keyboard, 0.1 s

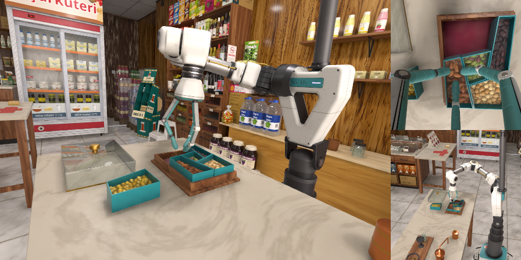R -27 190 571, -8 100 -1, 100 8 4, 22, tips 0 -19 198, 15 8 197, -14 8 197. Base. Camera 277, 1 23 97, 100 -6 0

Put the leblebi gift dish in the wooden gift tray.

> a10 s20 e7 j1 z11 thumb 0 -5 2 index 6 4 3 middle -7 4 3
